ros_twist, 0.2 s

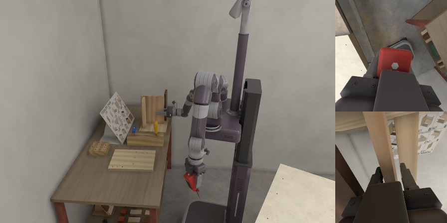R 556 -441 893, 99 17 -1, -17 99 -1, 46. L 89 477 1025, 0 1 -100, 77 -64 0, 46. Base. Camera -50 1461 1908, 24 -86 -45, -96 -26 0

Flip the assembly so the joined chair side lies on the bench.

right_twist: {linear: {x: -0.124, y: -0.023, z: 0.000}, angular: {x: 0.00, y: 0.00, z: 0.00}}
right_gripper: {position: 0.046}
left_twist: {linear: {x: 0.000, y: 0.000, z: 0.000}, angular: {x: 0.00, y: 0.00, z: 0.00}}
left_gripper: {position: 0.036}
cmd_vel: {linear: {x: 0.000, y: 0.000}, angular: {z: 0.00}}
